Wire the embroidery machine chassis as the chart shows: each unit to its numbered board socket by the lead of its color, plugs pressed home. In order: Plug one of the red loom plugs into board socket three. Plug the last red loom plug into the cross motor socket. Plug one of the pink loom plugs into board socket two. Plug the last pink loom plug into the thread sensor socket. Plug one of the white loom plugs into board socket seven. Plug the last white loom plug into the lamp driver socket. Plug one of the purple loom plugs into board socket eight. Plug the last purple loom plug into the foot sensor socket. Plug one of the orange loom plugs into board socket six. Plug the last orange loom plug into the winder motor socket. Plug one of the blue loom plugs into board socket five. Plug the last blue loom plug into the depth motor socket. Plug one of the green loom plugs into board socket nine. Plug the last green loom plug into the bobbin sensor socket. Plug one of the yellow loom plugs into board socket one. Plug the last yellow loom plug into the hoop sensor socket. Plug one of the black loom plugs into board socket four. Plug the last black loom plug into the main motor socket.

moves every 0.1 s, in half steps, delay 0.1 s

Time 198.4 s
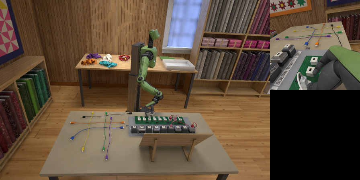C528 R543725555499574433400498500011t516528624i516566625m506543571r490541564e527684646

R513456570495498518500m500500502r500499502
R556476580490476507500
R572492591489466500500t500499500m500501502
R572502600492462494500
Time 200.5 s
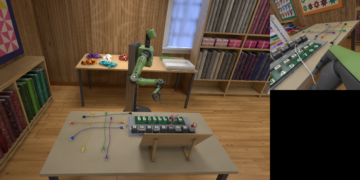C528 R572718608534568435412498452016t515525624i515568626m507544574r490540566e506684653

hold
hold
R497498503500500500500
R499498501
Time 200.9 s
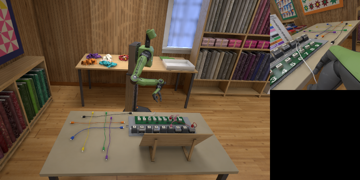C528 R573719608534568435412497452016t515525624i515568626m507544574r490540566e507684653

hold
hold
hold
hold
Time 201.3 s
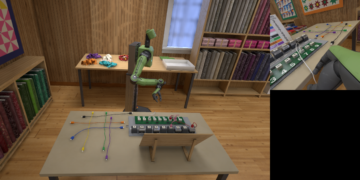C528 R572719608533568435412497452016t515525624i515568626m507544574r490540566e507684653

R500504500
R500514500e500514500
R500526500e500528500
R501536501e500538500
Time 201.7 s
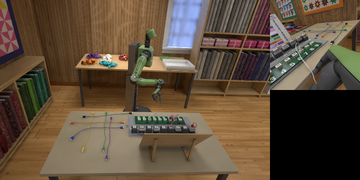C528 R572720608534568435412497452016t515525624i515568626m507544574r490540566e506685653

R501546501e499544501
R501556501e498548504
R501550501e500546503
R501546501e500544500
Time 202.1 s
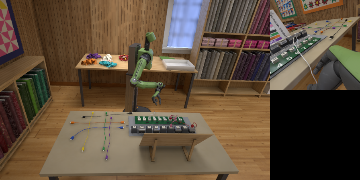C528 R572730608534568435412498452016t515525624i515568626m507544574r490540566e506694654

R503546500e500544500
R501546499e500544500
R501546501e500544500
R501546501e500544500
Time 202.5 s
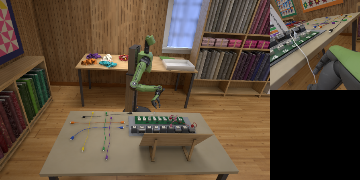C528 R572740608534568435412498452016t515525624i515568626m507544574r490540566e506704654

R501544501e500544500
R501544501e500544500
R501544501e500544500
R501540501e501542499
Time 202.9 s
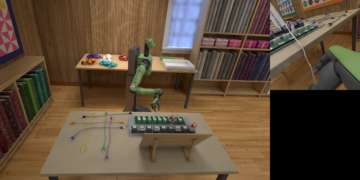C528 R572750608534568435412498452016t515525624i515568626m507544574r490540566e506714654

R501532501e503540497
R503522500e503528497
R500510500
hold
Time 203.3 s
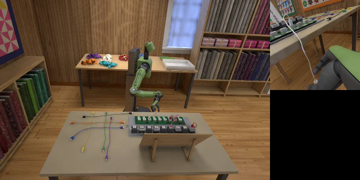C528 R573757608534568435412497452016t515525624i515568626m507544574r490540566e507723653

hold
hold
hold
R499532493506500497500
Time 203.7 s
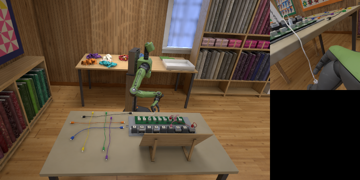C528 R572758608534568435412497452016t515525624i515568626m507544574r490540566e507723653

R496564487510502496500
R482584490513508496500
R465590498514516500500
R449572513515526510500
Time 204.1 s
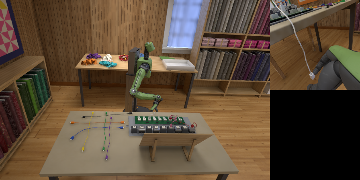C528 R569772606532572439410503456016t515525624i515568626m507544574r490540566e506728657

R443550524514534517500
R464552517514528512500
R487560507515516505500
R499540501510506502500
